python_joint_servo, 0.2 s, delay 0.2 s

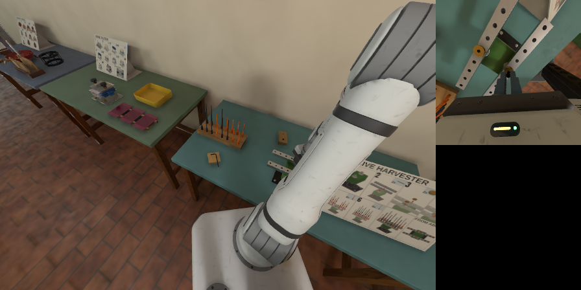R joints 46 19 136 0 25 38, 307 -256 177, 0 0 -100, -99 -10 0, 9. Torso joints 543. Base. Camera -1 141 808, 61 -7 -79, -12 -99 0
arm.servo_j([0.801, 0.325, 2.379, -0.004, 0.433, 0.669])
arm.gripper.move(0.009)
torso.move(0.543)
base.move(0.000, 0.000, 0.000)

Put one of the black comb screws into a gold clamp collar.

arm.servo_j([0.802, 0.356, 2.382, -0.005, 0.402, 0.933])
arm.gripper.move(0.000)
